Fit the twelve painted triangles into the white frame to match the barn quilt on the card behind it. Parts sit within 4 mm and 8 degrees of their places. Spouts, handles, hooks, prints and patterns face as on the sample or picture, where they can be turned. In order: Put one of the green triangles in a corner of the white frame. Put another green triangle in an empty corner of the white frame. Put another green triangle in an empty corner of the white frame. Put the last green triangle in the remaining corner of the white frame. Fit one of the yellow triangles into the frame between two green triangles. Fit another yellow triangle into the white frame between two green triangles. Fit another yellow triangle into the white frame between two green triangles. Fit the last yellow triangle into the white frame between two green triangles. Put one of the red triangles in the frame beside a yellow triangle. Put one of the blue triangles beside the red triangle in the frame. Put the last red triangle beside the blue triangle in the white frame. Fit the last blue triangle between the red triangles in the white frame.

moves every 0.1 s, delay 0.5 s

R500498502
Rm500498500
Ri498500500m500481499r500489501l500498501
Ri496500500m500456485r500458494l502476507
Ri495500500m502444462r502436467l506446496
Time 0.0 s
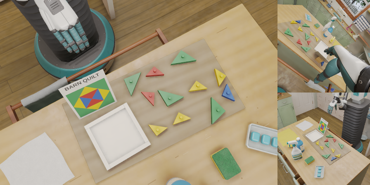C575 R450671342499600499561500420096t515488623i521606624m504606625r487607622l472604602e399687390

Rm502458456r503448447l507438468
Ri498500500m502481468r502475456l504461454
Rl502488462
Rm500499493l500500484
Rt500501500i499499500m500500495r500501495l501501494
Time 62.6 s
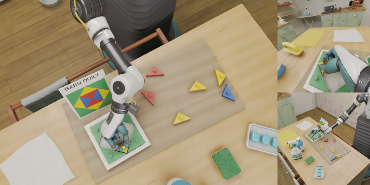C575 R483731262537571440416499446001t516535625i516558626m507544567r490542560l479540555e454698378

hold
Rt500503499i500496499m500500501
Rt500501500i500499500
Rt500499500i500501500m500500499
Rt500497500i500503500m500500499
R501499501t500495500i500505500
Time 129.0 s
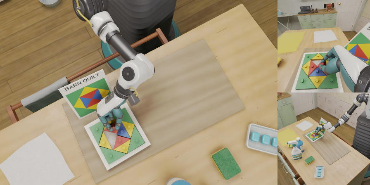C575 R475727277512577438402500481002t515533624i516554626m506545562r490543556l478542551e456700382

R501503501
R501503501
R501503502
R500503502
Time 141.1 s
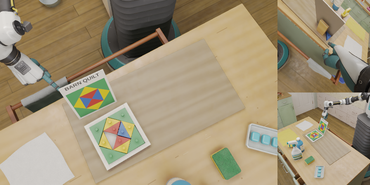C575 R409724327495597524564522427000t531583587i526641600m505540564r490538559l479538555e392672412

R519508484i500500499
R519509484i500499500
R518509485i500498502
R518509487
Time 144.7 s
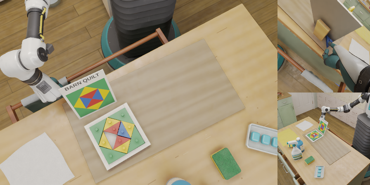C575 R422736315495597524564522427000t531583587i527645596m505540564r490538559l479538555e415687399

Ri500503496
Ri501504494
hold
Ri500499501
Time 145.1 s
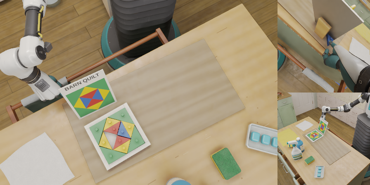C575 R420736317494597525564522427000t531583587i527647593m505540564r490538559l479538555e413687401

R501494501i500497504
R499489502
R494483507
R487480513
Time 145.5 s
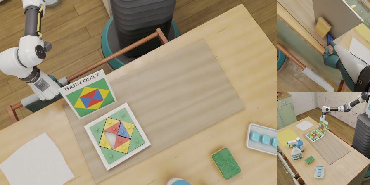C575 R420736317494597525564523427000t531583587i527649590m505540564r490538559l479538555e413687400

R480480520
R476481523
R476483524
R479485521
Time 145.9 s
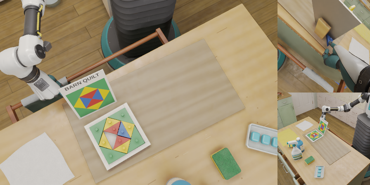C575 R420734317494597525564523427000t531583587i527644596m505540564r490538559l479538555e411685401

R487490515
R494494508
hold
hold
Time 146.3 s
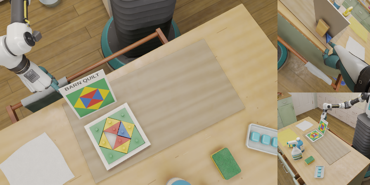C575 R412727325494597525564523427000t531583587i527644597m505540564r490538559l479538555e396676410

R501498500
hold
hold
hold
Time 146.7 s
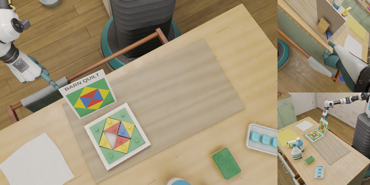C575 R407724330494597525564523427000t531583587i527644597m505540564r490538559l479538555e389668414

Rt496477523i493484515m501503510r500502507l500501505
Rt484438537i488450529
Ri489453525
hold
Ri499489501
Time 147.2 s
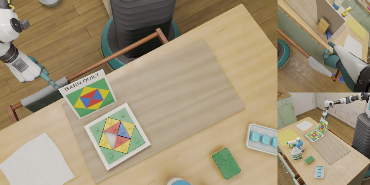C575 R406724330494597525564523427000t531583587i527644597m505540564r490538559l479538555e389668414

Rt498493500i500490499
Rt499495500i500489500
Rt499500500i500489500
Rt500501500i500488500
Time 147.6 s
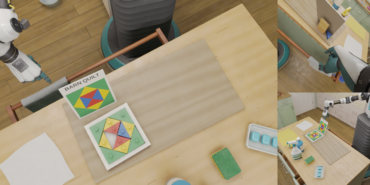C575 R406724330494597525564523427028t517526624i515595626m506543574r490540566l479539560e389668414

Rt500499500i500493500
Rt501507499i501493499m500500499r500500499l500500499
Rt502520496i502483497m500500497r500500497l500500498
Rt500502500i500496500m500501500r500501500l500501500
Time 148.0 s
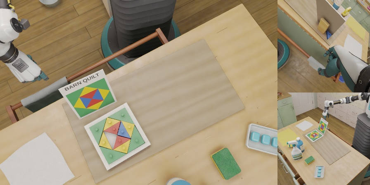C575 R406724330494597525564523427030t515519624i515583625m506543574r490540566l479539560e389668414

Rt499497501i499501501m500500501r500500501l500500501
R501497500500501500500t499497502i499500502
R502496499500503500500t500502501
R505494497500508498500t500505500i500494500
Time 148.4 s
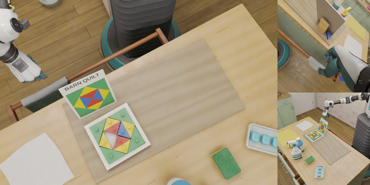C575 R406724330494597525564523427016t516526624i516571625m506543573r490540565l479539559e389668414

R508494494500513497500i500496499
R512495490499520494500t501513496i502486496m500500499r500501499l500501498
R515497486499526492500t500502499i500496499m500500501r499500500l501500500
R516498485498529491500t501510497i501490497m500500499r500500499l501500499
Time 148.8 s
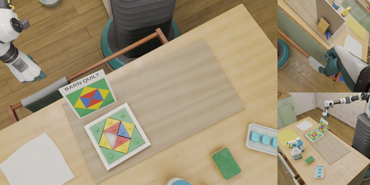C575 R407723329495597525563523426013t515527625i515568626m506543574r490540566l478539560e389668414

R517498485498530490500t501514495i502486495m500500497r500500497l501500497
R517499485497531489500t502517494i503483493l501500497
R517499486496531488500t499493503i499507503m500500502r500500502l500500501
R517499486494530488500t499491503i498510503m500500502r500500502l500500502
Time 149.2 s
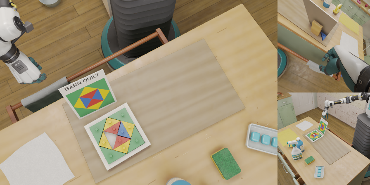C575 R411722326508597524544518412000t516536622i516557623m506543573r490540565l479539559e389668415

R518499486493530487500m500500502l500500502
R518500487492530487500i499505501m500500501r500500501l500500501
R519500487492530486500
R519500487491530487500
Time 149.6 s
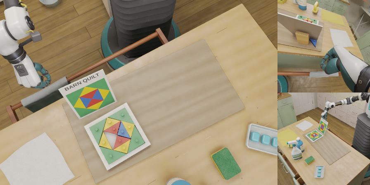C575 R418722319530595513507511401000t516541622i517552622m507543571r490540563l479539557e391672417

R519500487490530487500
R519503488490528488500
R518506488490525489500
R514509491492520492500
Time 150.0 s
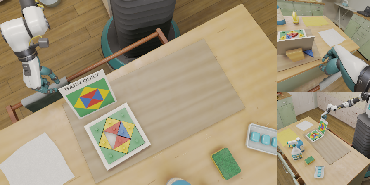C575 R425722313546588487468503405005t515533624i515561625m507543574r490540566l479539559e397682422

R510512494494514495500
R506511496497508498500
R505509496
R506504494
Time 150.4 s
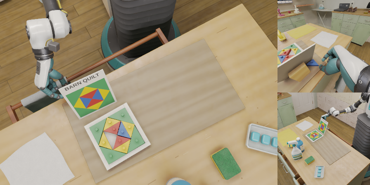C575 R432723306550576458435500424005t515532624i515561625m507543574r490540566l479539559e414697426

R508501491
R509498491
R507498494
hold
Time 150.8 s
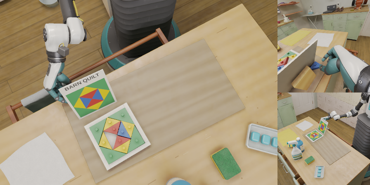C575 R435727304547571447426500433005t515532624i515561625m507543574r490540566l479539559e425703426

hold
hold
hold
R503503498
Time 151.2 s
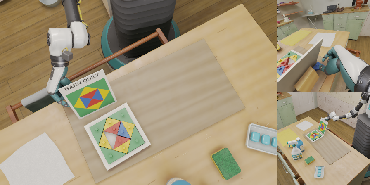C575 R438728301547571448426500433005t515532624i515561625m507543574r490540566l479539559e429704423

R506507495
R509510492
R510509491
R508508493
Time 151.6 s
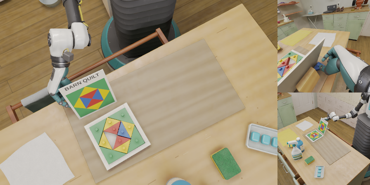C575 R438728300547571448426500433005t515532624i515561625m507543574r490540566l479539559e429704423

R506506496
hold
R501499500
hold
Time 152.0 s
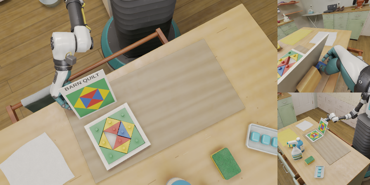C575 R440731298547571448426500433005t515532624i515561625m507543574r490540566l479539559e434705420

hold
Rt500504500i500496500
hold
Rt500504500
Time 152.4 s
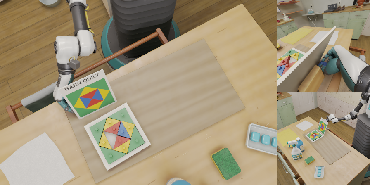C575 R442733296547571448426500433005t515532624i515561625m507543574r490540566l479539559e436705419

Rt500499500i500499500
Rt501504499i501496499m500500499r500500499
Rt501508497i502492497m500500497r500500497l500500497
Ri501492497l501500497
Rt501508498m500500497r500500497
